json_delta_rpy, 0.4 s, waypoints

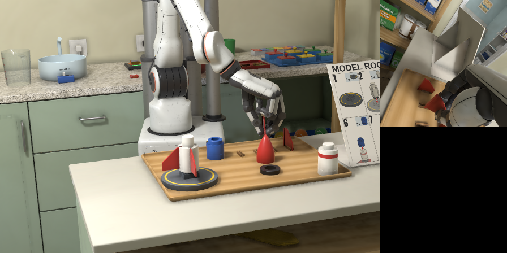R 450 292 83, 0 8 -100, 5 100 8, 0, tips 21 57 176, 34 76 178, 9 77 178, -14 60 80, -31 59 73. Base. Camera 2207 110 602, -96 -2 -28, -1 100 -3

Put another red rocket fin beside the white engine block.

{"arm": {"position": {"x": 28.4, "y": -44.7, "z": 17.3}, "rotation": {"roll": -0.3, "pitch": 0.0, "yaw": -31.6}, "thumb": {"thumb_x": 2.0, "thumb_y": 16.5, "thumb_z": -5.4}, "index": {"index_x": -2.2, "index_y": -9.3, "index_z": -3.4}, "middle": {"middle_x": 0.0, "middle_y": -7.0, "middle_z": -3.0}, "ring": {"ring_x": -0.2, "ring_y": 0.4, "ring_z": -0.4}, "little": {"little_x": 0.6, "little_y": 0.0, "little_z": -0.1}}, "base": {"forward": -0.2, "left": 0.5, "turn_left": 0.0}}
